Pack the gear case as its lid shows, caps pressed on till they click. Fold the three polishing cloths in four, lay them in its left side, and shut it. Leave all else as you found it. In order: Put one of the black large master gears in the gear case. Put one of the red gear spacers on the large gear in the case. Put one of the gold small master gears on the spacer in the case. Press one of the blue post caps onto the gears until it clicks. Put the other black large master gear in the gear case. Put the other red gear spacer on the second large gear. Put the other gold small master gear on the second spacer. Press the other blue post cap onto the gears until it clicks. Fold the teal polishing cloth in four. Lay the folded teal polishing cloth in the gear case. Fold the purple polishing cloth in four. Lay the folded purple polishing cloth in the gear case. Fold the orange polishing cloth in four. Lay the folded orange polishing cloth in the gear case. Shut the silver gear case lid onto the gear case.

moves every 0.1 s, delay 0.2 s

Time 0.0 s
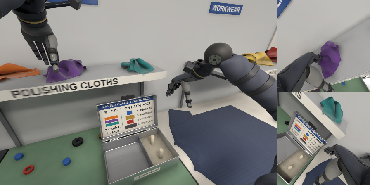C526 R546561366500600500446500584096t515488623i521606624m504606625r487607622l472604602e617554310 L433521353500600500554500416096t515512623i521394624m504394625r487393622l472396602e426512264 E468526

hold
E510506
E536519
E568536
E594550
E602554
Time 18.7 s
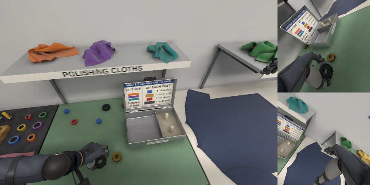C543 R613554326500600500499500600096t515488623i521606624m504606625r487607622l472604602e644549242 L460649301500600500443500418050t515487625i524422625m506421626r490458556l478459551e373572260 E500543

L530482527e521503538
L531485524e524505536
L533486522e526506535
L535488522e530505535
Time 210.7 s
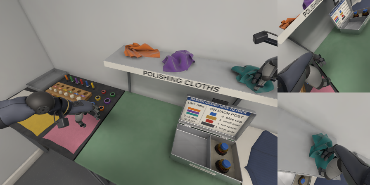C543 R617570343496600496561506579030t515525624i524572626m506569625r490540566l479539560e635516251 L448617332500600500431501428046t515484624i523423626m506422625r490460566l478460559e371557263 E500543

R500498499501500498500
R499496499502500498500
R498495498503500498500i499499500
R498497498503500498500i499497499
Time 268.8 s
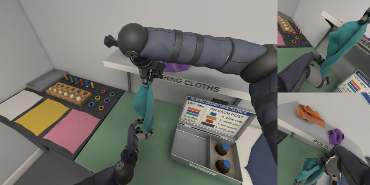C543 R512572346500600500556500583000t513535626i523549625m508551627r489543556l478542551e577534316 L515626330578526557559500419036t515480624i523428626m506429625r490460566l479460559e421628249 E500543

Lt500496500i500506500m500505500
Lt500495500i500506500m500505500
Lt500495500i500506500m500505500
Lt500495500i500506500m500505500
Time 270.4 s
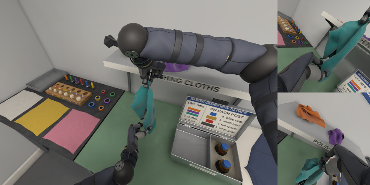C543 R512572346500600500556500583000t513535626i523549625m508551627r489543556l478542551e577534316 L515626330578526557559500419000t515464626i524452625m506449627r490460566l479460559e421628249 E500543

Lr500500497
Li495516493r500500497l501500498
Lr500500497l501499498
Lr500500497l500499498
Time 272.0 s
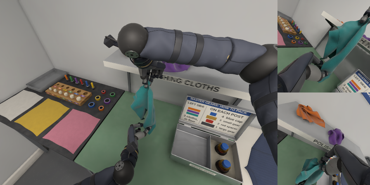C543 R512572346500600500556500583000t513535626i523549625m508551627r489543556l478542551e577534316 L515626330578526557559500419000t515462625i525452625m506451626r490457556l478458551e421628249 E500543

hold
hold
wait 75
R501502499500499500500 L497500500500503500500
R503504499500497500500e505496498 L493500499500506500500
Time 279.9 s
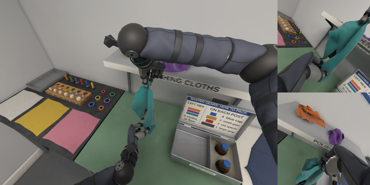C543 R512572346500600500556500583000t513535626i523549625m508551627r489543556l478542551e577534316 L515626330578526557559500419000t515462625i525452625m506451626r490457556l478458551e421628249 E500543

R504505499500496500500e509492496 L488499499501508500500
R504505498500495500500e509493496 L486499498500509500500
R505506498500495500500e510496496 L485498498500510500500
R506507498500495500500e511496496 L485497499500512500500i494512494
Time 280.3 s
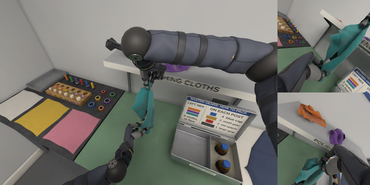C543 R514573346500600500552500586000t513534626i523549625m508551627r489543556l478542551e580533315 L511626330583526550551500414000t514460625i525454624m506451626r490457556l478458551e415625250 E500543

R506507498500494500500 L484498499500512500500
R505507498500494500500 L484498499500512500500
R506507498499494500500 L485498499500512500500
R506506498500494500500 L486497500500513500500
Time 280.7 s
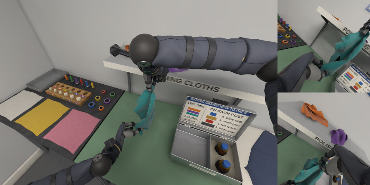C543 R516577345500600500544500590001t513534626i523549625m508551627r489543556l478542551e584532313 L505625329590526535536500407000t513460625i524453625m506451626r490457556l478458551e401617253 E500543

R505506498500494500500 L487497501500513500500
R505507499500494500500 L488496501500512500500
R505506499500494500500 L488496501500512500500e483476511
R504506498500494500500 L488496502500512501500e484474513
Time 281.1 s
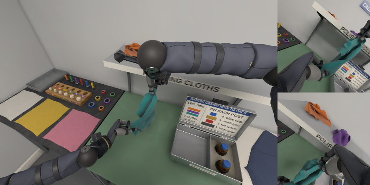C543 R518579344500600500537500593001t514534626i523549625m508551627r489543556l478542551e589534312 L499624328595525519520500402000t513460625i524453625m506451626r490457556l478458551e390606255 E500543

R504506498500494500500 L490496502501511503500e486473514
R504505498500493500500 L491495502501510505500e488472516
R504505498500493500500 L491494502502510506500e489469518
R504505498500492500500 L491493502502510507500
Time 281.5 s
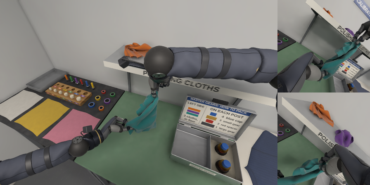C543 R520582343500600500527500596001t514534626i523549625m508551627r489543556l478542551e593536311 L494622328596528501501501400000t513459625i524453625m505451626r490457556l478458551e383595260 E500543

R504505498500492500500 L491492503502509508500
R504506498500492500500 L491491503502509508500
R504506498500492501500 L491490503502509508500
R504505498500492501500 L492489503502509508500
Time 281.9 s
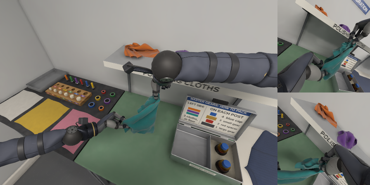C543 R522585343500600500515500599001t514534626i523549625m508551627r489543556l478542551e598537309 L490619329592538488486503401000t513459625i524453625m505451626r490457556l478458551e379581268 E500543

R503504498500492500500 L493488502502510508500e498471511
R503504499500492500500 L493488502502510508500
R503505499500492500500 L493489502502509508500
R503504498500492500500 L494488503502509508500
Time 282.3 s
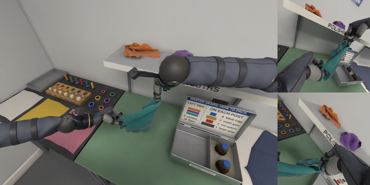C543 R523587342500600500503500600001t514534626i523549625m508551627r489543556l478542551e603540307 L486614329584549477472503404000t514459624i524453625m505451626r490457556l478458551e377567274 E500543

R503503498500492500500 L495488503502509508500
R503503499500492500500 L495488503502509508500
R502503499500492500500 L496488502502509508500
R502502498500492500500e508499494 L497488502503507508500
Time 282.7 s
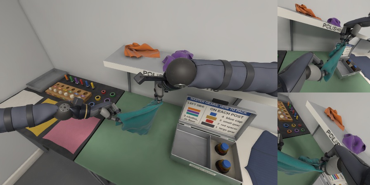C543 R524588341500600500492500600001t515534626i523549625m508551627r489543556l478542551e607542304 L484610330575558469461502408000t514459624i524453625m505451626r490457556l478458551e378558277 E500543

R502502498500493501500 L497488502505505509500
R502501498500494501500 L497488501506504509500
R502501498500494500500 L498488501507503509500
R502502498500494500500 L498488501507503510500
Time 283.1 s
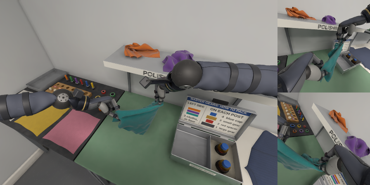C543 R525590341500600500479500598001t515534626i523549625m508551627r489543556l478542551e610542302 L481605331562570465450501413000t514458624i525453625m505451626r490457556l478458551e379550279 E500543

R501502499500494500500 L498487501507503510500
R502501498500493500500 L498487501507503510500
R502501498500493500500 L498488501507503510500
R501501497500494500500 L498488501507503510500
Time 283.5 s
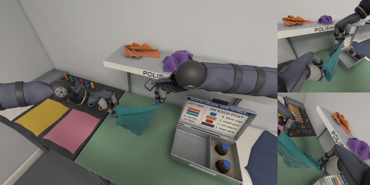C543 R526591340500600500470500596001t515534626i523549625m508551627r489543556l478542551e613543300 L480600332549582471447502416000t514458624i525452625m505451626r490457556l478458551e380540280 E500543

R501501497500494500500 L498487501507503509500
R501502498500494500500 L499487501507502509500i494514493e504487500
R501501498500493500500 L499487501507502510500
R501501497500493500500 L499487501507503510500
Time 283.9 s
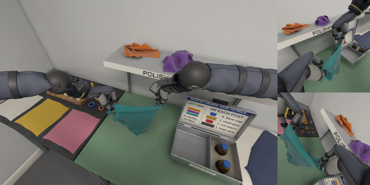C543 R526591339500600500462500593001t515534626i523549625m508551627r489543556l478542551e615544298 L479596332537590477443503418000t514458624i525452625m505451626r490457556l478458551e382532281 E500543

R501501497500494500500 L500487501507503510500
R501501497500494500500 L500487502506503510500
R501501497500494500500 L499488502506503509500
R501501498500494499500 L500489501506503508500
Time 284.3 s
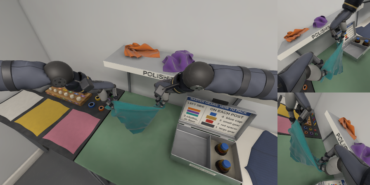C543 R526592338499600500453500588001t516534626i523550626m508551627r489543556l478542551e617545297 L478590333521597487440502420000t514457624i525451625m505451626r490457556l478458551e385526281 E500543

R500501498500495499500 L500489501506502508500
R501500498500496500500 L500490501505502507500
R501500498500496500500 L500492500504502506500e507488500
R501501498500496500500 L501493500503502505500
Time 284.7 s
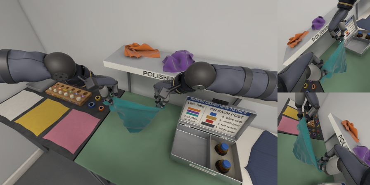C543 R526592337500600500445500584001t516534626i523550626m508551627r489543556l478542551e618546296 L478585334508600495437501422000t514457624i525450625m505451626r490457556l478458551e388520282 E500543

L500495501502502504500
R501501500500498499500 L499496501502501503500
R501500500
L499499500
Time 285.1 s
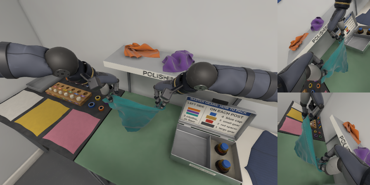C543 R526592336499600500442499581001t516534626i523550626m508551627r489543556l478542551e619546295 L478582335501600499435500424000t515457624i526450626m505451626r490457556l478458551e390515282 E500543

hold
hold
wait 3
R504501500499500501500m497484491 L501499500500500500500
R506502500498500502500t501521492i499495498m498496496r500499502l500499501 L503497500500499500500
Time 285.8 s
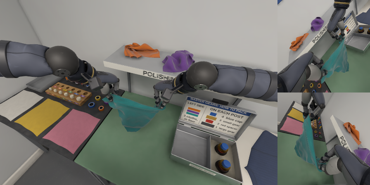C543 R526592336500600500441500581001t516534626i523550626m508550627r489543556l478542551e619546295 L478582335500600500435500424000t515457624i526450626m505451626r490457556l478458551e391515282 E500543

R509503499497500504500t499495498i502519502m499517499r500499504l501498505 L506495501500498500500
R511503499496500505500t499477499i502531500m500531500r501497507l500499505 L508494502500498500500
R512503499494500507500t497470500i500530498m500527499r500498508l501499507 L509493501500497500500
R511503498494500509500m500520499r500499505 L509493501499496500500
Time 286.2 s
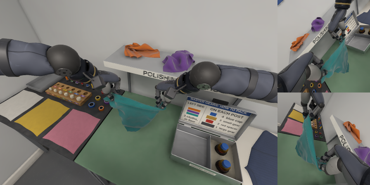C543 R528592336496600497441500580003t518537624i524556627m506555626r490542558l478540552e622547293 L479581335500600501436500423000t515457624i526450626m505451626r490457556l478458551e393513283 E500543

R511504498494502510500t500491500i499507499m500508499r500500502l501499503 L508493502500495500500
R511506497493503511500m500503500r500500501 L506494502500495500500
R511508497493503512500 L505495501500495500500
R511510497493503511500t500501500i500499500 L505495501500494500500
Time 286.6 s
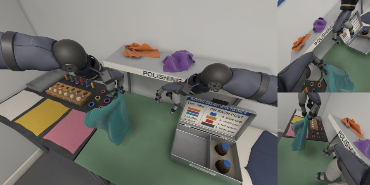C543 R532594335483598489442500581061t515509624i524585625m506584625r490540565l479539559e627551286 L483578336500600500441500419000t515457624i525451625m505451626r490457556l478458551e396510284 E500543

R510512498493504511500 L504495501500494500500e508491500
R510513498493504512500 L504496502500495500500e508491499
R509513497493503512500e508507484 L503497502500495500500
R508513497493503511500e507505486 L503497501500494500500
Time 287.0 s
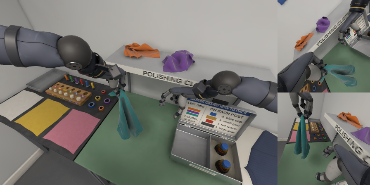C543 R536598333466592480446499584060t515509625i524584625m506584625r490540566l479539559e632555278 L485576337500600500448500414000t515457624i525451625m505451626r490457556l478458551e400507285 E500543

R507514498494503511500 L503496501500494500500
R506515498494503511500 L502497501500494500500
R506514499493504511500 L502497500500495500500
R505514499493504511500 L502498500500495500500
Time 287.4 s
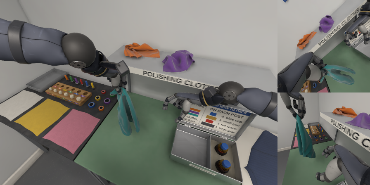C543 R539603332450582472450499587060t515509625i524584625m506584625r490540566l479539559e635558272 L486574337500600500456500410000t515457624i525451625m505451626r490457556l478458551e403504285 E500543

R504514500494504512500 L502498500500495500500
R502513500495505512500 L502498500500495500500
R501512499496506511500 L503498500500495500500
R500512499496506511500 L502499500500495500500
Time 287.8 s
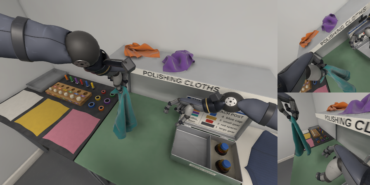C543 R541608332437571468455499589060t515509625i524584625m506584625r490540566l479539559e636563268 L487573338500600500462500407000t515457624i525451625m505451626r490457556l478458551e405502286 E500543

R500512499497507511500 L502499500500496500500
R499512499497507511500 L502499500500496500500
R499513499497507511500 L502498500500495500500
R498513498497507511500 L501498500500495500500
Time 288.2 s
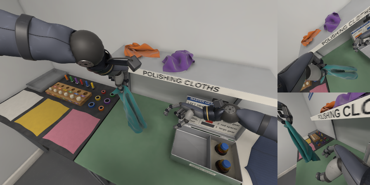C543 R540613332423557470463498593060t515509625i524584625m506584625r490540566l479539559e637568264 L488573338500600500469500405000t515457624i525451625m505451626r490457556l478458551e408501286 E500543

R497512498497507511500e496526487 L502499500500496500500
R497511499497507511500e494529486 L502500500500496500500
R497511499497506510500e493528486 L501500500500496500500
R497510499497506508500e492525487 L500499500500497500500
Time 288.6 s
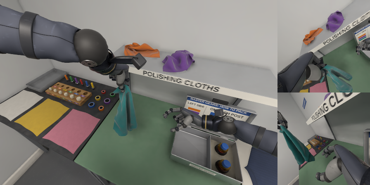C543 R539618331411540478475497597060t515509625i524584625m506584625r490540566l479539559e636577260 L489572338500600500476500403000t515457624i525451625m505451626r490457556l478458551e410499287 E500543

R495508499498505508500e492523488 L500499500500497500500
R495507500499504507500e491521490
R496506500498503506500e492519491 L501500500500498500500
R497505500498503505500e493516491 L501500500500498500500
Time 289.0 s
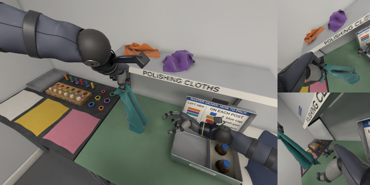C543 R538622331405526484483499599060t515509625i524584625m506584625r490540566l479539559e633588254 L489572338500600500481500402000t515457624i525451625m505452626r490457556l478458551e412498287 E500543

R498504500499503504500e493513492 L501500500500498501500
R498504500499502503500e494510493
hold
hold
